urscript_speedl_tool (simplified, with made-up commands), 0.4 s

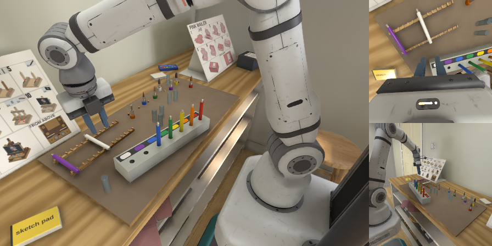R -212 356 457, 6 98 17, 76 -15 63, 24. Base. Camera 502, 3 59 81, 100 -5 0

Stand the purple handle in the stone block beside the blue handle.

speedl(in_tool([0.077, -0.136, 0.036, 0.08, -0.60, -0.36]), a=5)
rq_move(199)
set_base([0.000, 0.000, 0.000])
